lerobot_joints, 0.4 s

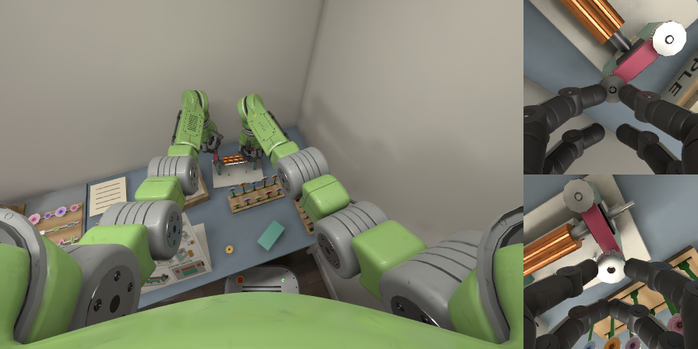R joints -24 37 26 20 152 102 -81, 583 41 143, -6 3 -100, -30 -96 -1, 18, tips 18 -16 146, 18 18 146, -18 4 145, -18 -7 145. L joints 2 38 10 37 148 103 110, 642 220 126, 1 0 -100, -81 58 -1, 8, tips 19 13 146, 18 -11 145, -18 -12 146, -18 13 146. Torso joints 848. Base. Head 0 62. Camera 100 1 895, 47 0 -88, 0 -100 0
{"right_j1.pos": -23.9, "right_j2.pos": 36.8, "right_j3.pos": 25.6, "right_j4.pos": 19.8, "right_j5.pos": 151.7, "right_j6.pos": 101.7, "right_j7.pos": -80.9, "right_grip.pos": 14, "right_thumb_x.pos": 18.3, "right_thumb_y.pos": -16.3, "right_thumb_z.pos": 146.2, "right_index_x.pos": 18.4, "right_index_y.pos": 17.8, "right_index_z.pos": 145.8, "right_middle_x.pos": -18.4, "right_middle_y.pos": 3.7, "right_middle_z.pos": 145.1, "right_ring_x.pos": -18.4, "right_ring_y.pos": -7.3, "right_ring_z.pos": 145.1, "left_j1.pos": 2.3, "left_j2.pos": 38.5, "left_j3.pos": 10.1, "left_j4.pos": 37.2, "left_j5.pos": 148.2, "left_j6.pos": 102.7, "left_j7.pos": 110.1, "left_grip.pos": 7, "left_thumb_x.pos": 18.6, "left_thumb_y.pos": 13.2, "left_thumb_z.pos": 146.3, "left_index_x.pos": 18.4, "left_index_y.pos": -11.0, "left_index_z.pos": 145.4, "left_middle_x.pos": -18.4, "left_middle_y.pos": -12.3, "left_middle_z.pos": 146.3, "left_ring_x.pos": -18.4, "left_ring_y.pos": 12.8, "left_ring_z.pos": 146.4, "t1.pos": 847.6, "forward.pos": 0.0, "left.pos": 0.0, "turn_left.pos": 0.0, "pan.pos": 0.0, "tilt.pos": 62.0}

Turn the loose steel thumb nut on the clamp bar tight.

{"right_j1.pos": -24.0, "right_j2.pos": 36.8, "right_j3.pos": 25.7, "right_j4.pos": 19.8, "right_j5.pos": 151.6, "right_j6.pos": 101.8, "right_j7.pos": -80.9, "right_grip.pos": 3, "right_thumb_x.pos": 18.3, "right_thumb_y.pos": -7.0, "right_thumb_z.pos": 143.0, "right_index_x.pos": 21.4, "right_index_y.pos": 4.0, "right_index_z.pos": 140.1, "right_middle_x.pos": -18.4, "right_middle_y.pos": -9.3, "right_middle_z.pos": 138.9, "right_ring_x.pos": -18.4, "right_ring_y.pos": 5.2, "right_ring_z.pos": 139.1, "left_j1.pos": 0.7, "left_j2.pos": 41.5, "left_j3.pos": 10.9, "left_j4.pos": 29.5, "left_j5.pos": 150.1, "left_j6.pos": 98.3, "left_j7.pos": 57.0, "left_grip.pos": 10, "left_thumb_x.pos": 18.5, "left_thumb_y.pos": 13.2, "left_thumb_z.pos": 146.3, "left_index_x.pos": 18.4, "left_index_y.pos": -15.5, "left_index_z.pos": 147.4, "left_middle_x.pos": -18.4, "left_middle_y.pos": -12.6, "left_middle_z.pos": 146.4, "left_ring_x.pos": -18.4, "left_ring_y.pos": 12.6, "left_ring_z.pos": 146.5, "t1.pos": 847.3, "forward.pos": 0.0, "left.pos": -0.1, "turn_left.pos": 0.0, "pan.pos": 0.0, "tilt.pos": 62.0}
